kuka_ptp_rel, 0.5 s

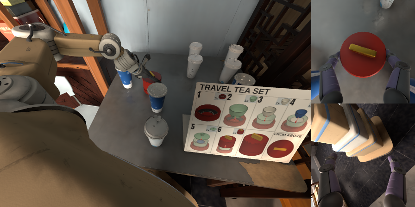R joints 11 65 -30 111 -79 11 150, 173 -283 723, -28 60 -75, 75 -35 -56, 126, tips 0 -74 146, 0 74 147. L joints 88 71 -96 113 -48 -29 -149, 492 400 850, 64 -2 -77, -2 -100 0, 104, tips 0 61 147, 0 -60 147. Torso joints 424. Base. Camera 87 47 1286, 49 39 -78, 62 -78 0

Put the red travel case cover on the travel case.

R: PTP_REL {A1 0.08, A2 -0.05, A3 -0.02, A4 -0.04, A5 -0.06, A6 -0.01, A7 0.02}
L: PTP_REL {A1 -1.20, A2 1.27, A3 -0.22, A4 -1.21, A5 3.53, A6 2.97, A7 -5.99}
L: GRIP(89.7)
